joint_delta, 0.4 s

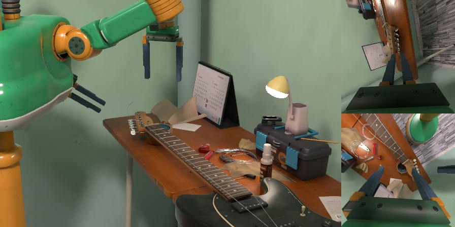R joints -3 116 14 113 118 -89 27, 287 -303 221, 0 0 -100, 0 100 0, 80. L joints 49 33 -84 130 -159 51 -51, 316 -87 103, 38 -73 -57, -27 50 -82, 15. Torso joints 705. Camera -1042 -788 585, 90 31 -32, 33 -94 -1

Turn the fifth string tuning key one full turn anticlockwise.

R499499499501498502501500 L145439720444443384308500 T501
